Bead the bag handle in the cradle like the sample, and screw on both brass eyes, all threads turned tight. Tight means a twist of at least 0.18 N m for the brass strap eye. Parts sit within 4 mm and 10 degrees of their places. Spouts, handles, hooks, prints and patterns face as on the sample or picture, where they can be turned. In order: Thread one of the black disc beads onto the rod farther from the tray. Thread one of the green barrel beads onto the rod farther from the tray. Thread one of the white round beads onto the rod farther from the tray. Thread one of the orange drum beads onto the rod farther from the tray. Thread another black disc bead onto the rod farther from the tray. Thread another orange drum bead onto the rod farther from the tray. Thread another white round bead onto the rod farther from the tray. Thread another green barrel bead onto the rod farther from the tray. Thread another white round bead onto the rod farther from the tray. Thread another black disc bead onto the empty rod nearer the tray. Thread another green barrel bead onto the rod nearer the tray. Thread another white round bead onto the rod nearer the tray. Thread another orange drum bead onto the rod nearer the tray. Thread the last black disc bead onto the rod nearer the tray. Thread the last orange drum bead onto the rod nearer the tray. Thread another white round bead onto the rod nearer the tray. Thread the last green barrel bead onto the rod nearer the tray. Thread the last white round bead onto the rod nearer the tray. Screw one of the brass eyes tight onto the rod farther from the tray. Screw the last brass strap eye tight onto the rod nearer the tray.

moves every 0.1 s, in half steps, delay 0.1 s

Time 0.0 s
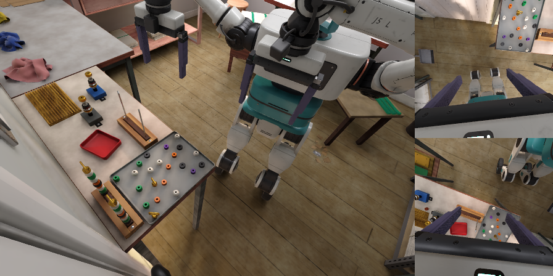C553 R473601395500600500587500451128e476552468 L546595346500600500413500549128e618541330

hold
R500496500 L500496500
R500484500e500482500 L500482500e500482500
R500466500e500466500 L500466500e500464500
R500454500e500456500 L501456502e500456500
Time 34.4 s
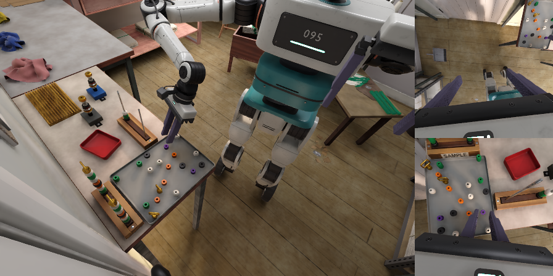C553 R479653359468593481448500586031e462580434 L585572322500600500413500549128e657526320

R531506475
R512502489
hold
R500500500
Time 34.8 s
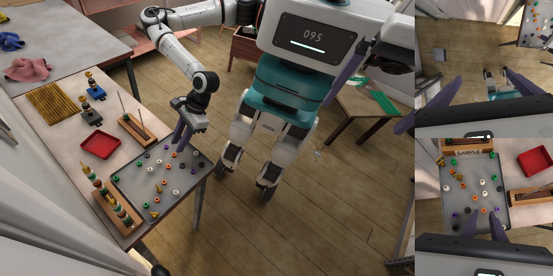C553 R484654355468593481448500586031e463582429 L585572322500600500413500549128e657526320

hold
R497508497
R492524494
R489536494
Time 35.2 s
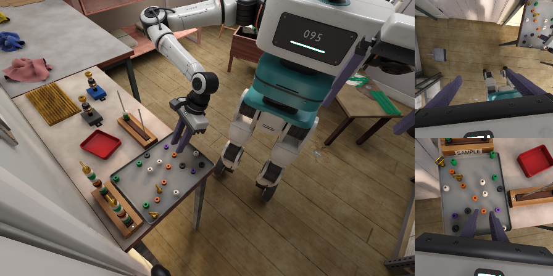C553 R483656354468593481448500586031e463583429 L585572322500600500413500549128e657526320

R486538493
R486534493
R489528494
R495520497
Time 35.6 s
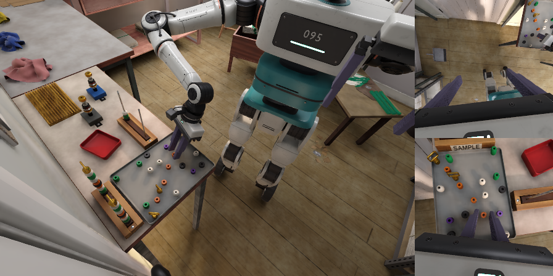C553 R481664353468593481448500586031e464586428 L585572322500600500413500549128e657526320

R497510497
hold
hold
R500498500500500500482
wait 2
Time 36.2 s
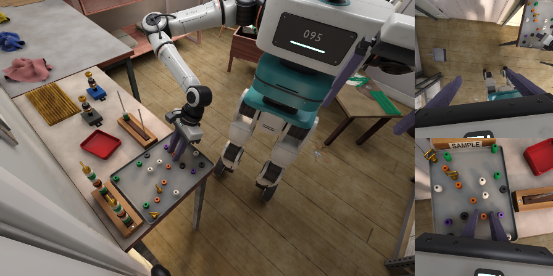C553 R480665352468593480448500586031e464586428 L585572322500600500413500549128e657526320

hold
hold
hold
hold
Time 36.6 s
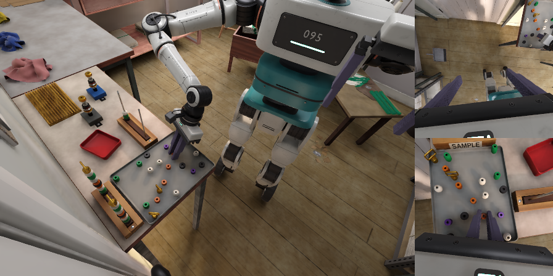C553 R480665352468593480448500586016e464586428 L585572322500600500413500549128e657526320

hold
R505476509
R507448518
R486432533
R463428549e484454564
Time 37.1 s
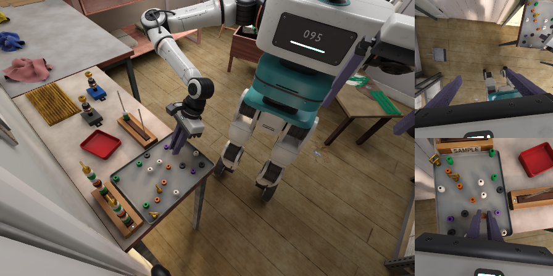C553 R480655356468592480448500585016e462582433 L585572322500600500413500549128e657526320

R447432557
R441436557
R438436557
R437436558
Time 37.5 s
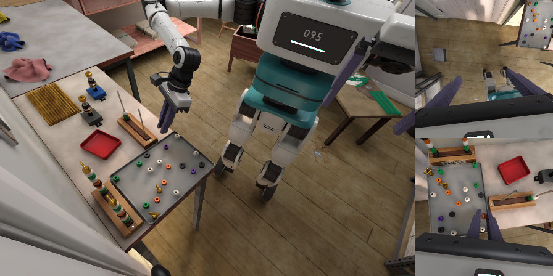C553 R467640369468593480448500585016e461573452 L585572322500600500413500549128e657526320

R438438560
R438438557
R435440557
R431444555
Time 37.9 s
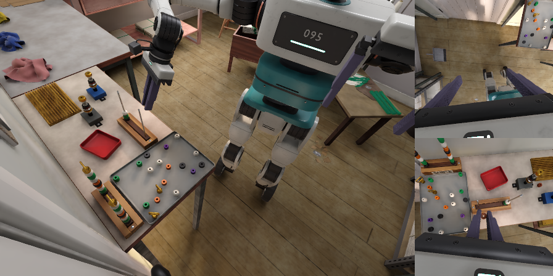C553 R453626382468593480448500585016e465568470 L585572322500600500413500549128e657526320

R422456550
R416472541
R426488528
R447500515
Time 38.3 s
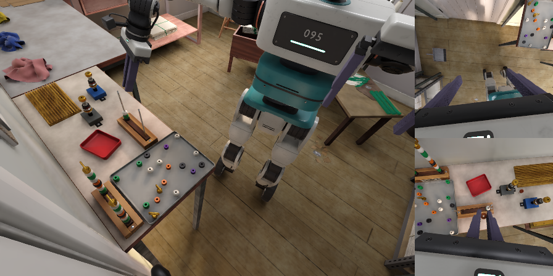C553 R437619392469593480448501585016e469567478 L585572322500600500413500549128e657526320

R470504505
hold
R500500500
hold
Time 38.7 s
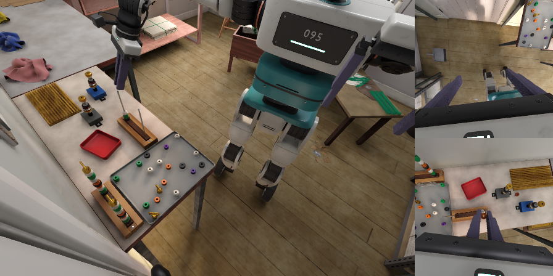C553 R433620392468593481448500585016e469567479 L585572322500600500413500549128e657526320

R499500498
R488504492
R480506486
R485510489
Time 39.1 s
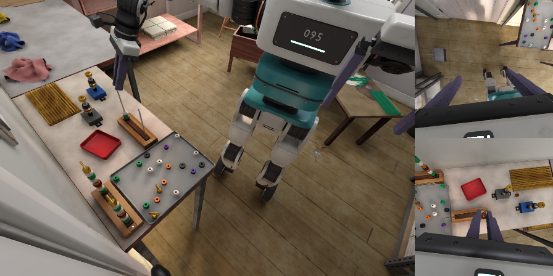C553 R430620391468593481448500586016e468567477 L585572322500600500413500549128e657526320

R493512495
R497516500
R500524500
R500538500
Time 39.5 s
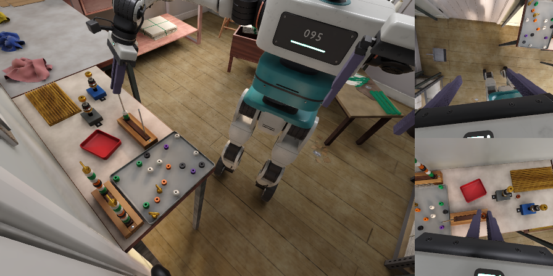C553 R430624390468593480448500586016e468568476 L585572322500600500413500549128e657526320

R500554500
R500572500
R501584502
R500572500
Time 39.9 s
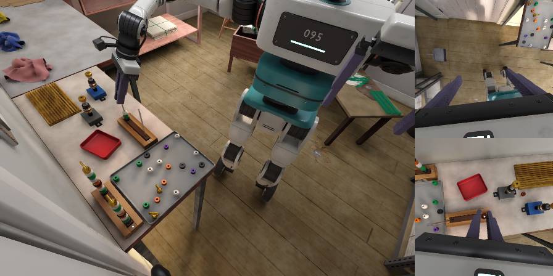C553 R430640390468593481448500586016e468569476 L585572322500600500413500549128e657526320

R500550500
R500526500
hold
hold
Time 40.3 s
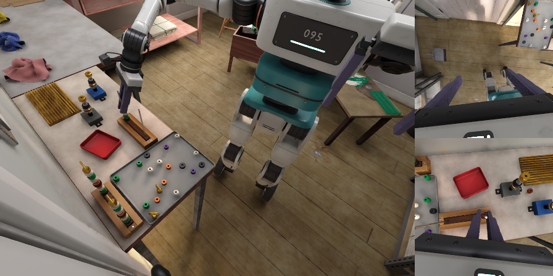C553 R429647390468593481448500586016e467570475 L585572322500600500413500549128e657526320

hold
hold
R502500499500500500515
hold
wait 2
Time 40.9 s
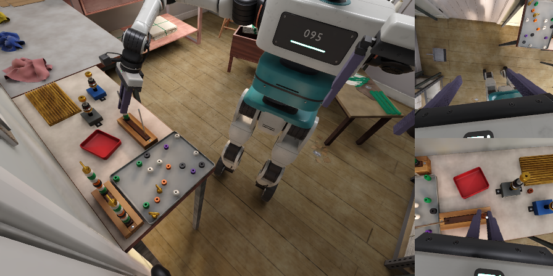C553 R430647390468593481448500586024e467570475 L585572322500600500413500549128e657526320

hold
hold
R503496503
R522486516
R545476521
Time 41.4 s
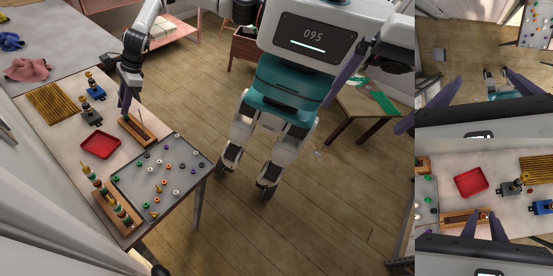C553 R431646391468593481448500586031e468569477 L585572322500600500413500549128e657526320

R570476508
R586486483
R585502455
R580516433
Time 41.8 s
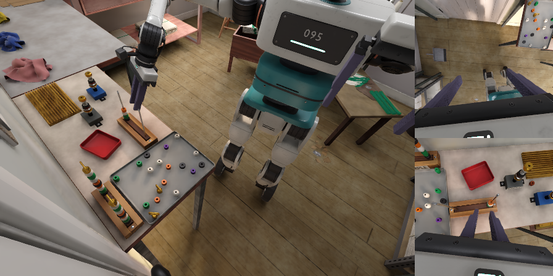C553 R447642390467592480448500586031e467570476 L585572322500600500413500549128e657526320

R577520424e467518407
R579520423
R576518423
R579522426
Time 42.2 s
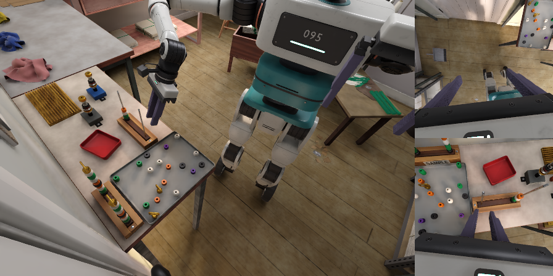C553 R464646373467593481448500586031e461574453 L585572322500600500413500549128e657526320

R576520426
R577520424
R577520424e517520389
R573518428
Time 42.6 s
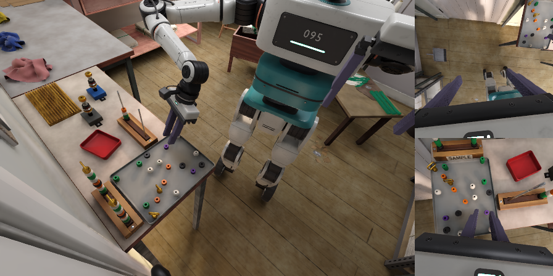C553 R481651356468593481448500586031e463580428 L585572322500600500413500549128e657526320

R559514440
R544510459
R521504479499500498500
hold
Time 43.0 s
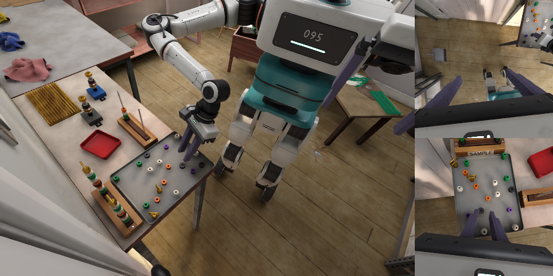C553 R493653344468593481448500586031e467583415 L585572322500600500413500549128e657526320

R500500500
hold
R500502500
R495516497
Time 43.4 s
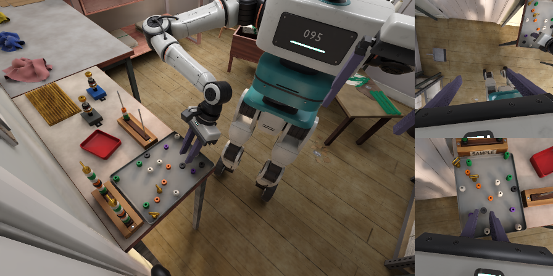C553 R493654344468593481449500586031e467583415 L585572322500600500413500549128e657526320

R489532494
R488538492
R486536493
R489532494
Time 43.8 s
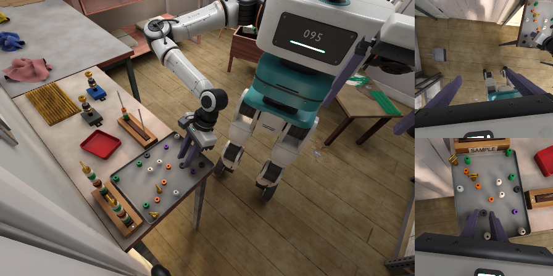C553 R490661343468593481449500586031e468586416 L585572322500600500413500549128e657526320

R490526495
R495514497
hold
hold
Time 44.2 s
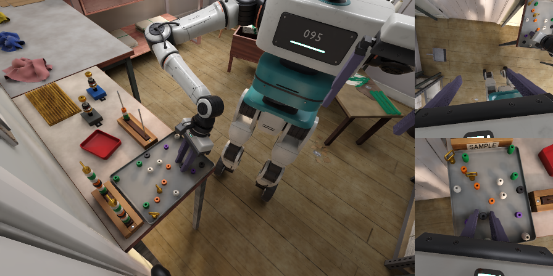C553 R489665342468593481448500586031e468588416 L585572322500600500413500549128e657526320

R500500500500500500486
R500500500
hold
hold
hold
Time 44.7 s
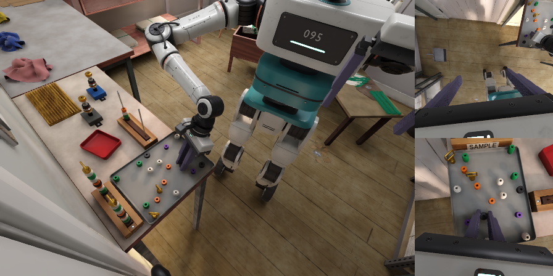C553 R489665342468593481448500586020e468588416 L585572322500600500413500549128e657526320

hold
R505474506
R507448518
R485436537e478464538
R460436554e470454563
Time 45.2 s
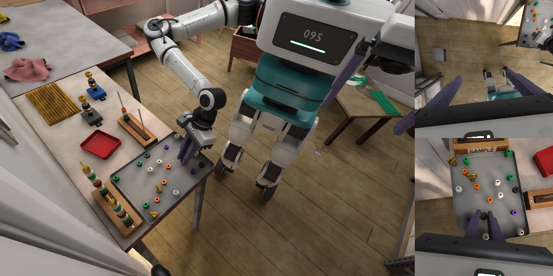C553 R488655346468593480448500586020e466583420 L585572322500600500413500549128e657526320

R443440563e472460583
R436444564e478470591
R435446562e484466594
R435446562
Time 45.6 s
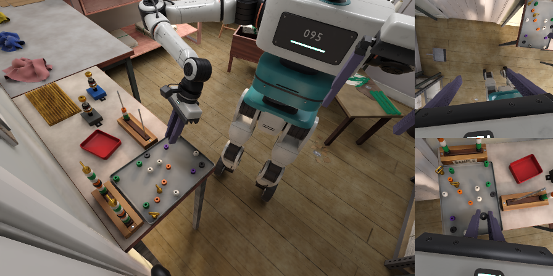C553 R475642360468593480448501586020e461575440 L585572322500600500413500549128e657526320

R436446564
R436446564
R436448564
R435448562
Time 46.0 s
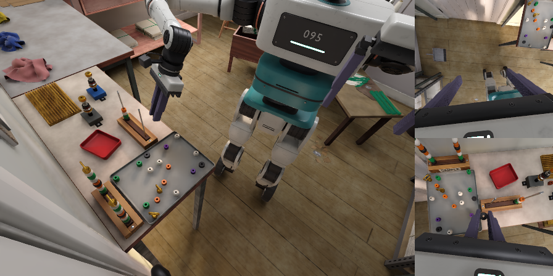C553 R461630375468593480448501586020e462570460 L585572322500600500413500549128e657526320

R432450562
R428452560
R421464553
R416478544
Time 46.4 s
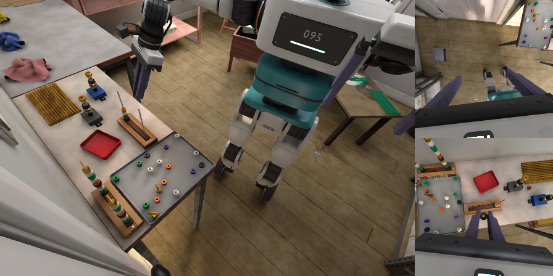C553 R445620388468593480448501586020e467568475 L585572322500600500413500549128e657526320

R427494529
R445504516
R470504505
hold
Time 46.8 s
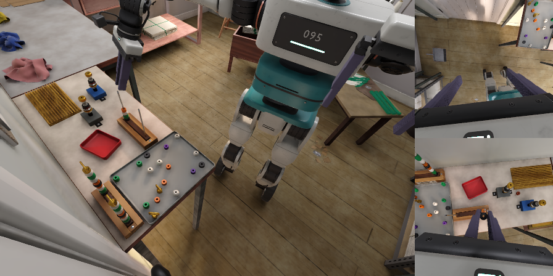C553 R433620392469593481448500586020e469568478 L585572322500600500413500549128e657526320

hold
hold
R488502492
R477506486
